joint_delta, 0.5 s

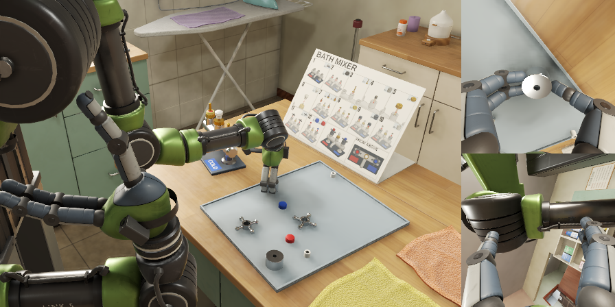R joints 2 -44 135 0 95 0, 76 -220 1404, -72 3 69, -69 2 -72, 126, tips 0 -75 146, 12 74 147, -12 74 147. L joints 19 -2 90 -33 -65 -122, 456 404 881, 0 0 -100, 37 93 0, 33, tips 0 25 129, 12 -25 131, -12 -25 131. Torso joints 783. Base. Camera 220 -660 1666, 10 84 -53, 99 -11 0

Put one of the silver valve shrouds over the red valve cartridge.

R499500500500500499500i500500500m500500500 L541500613516396451485t500496498i500503499m500504499 B500500500
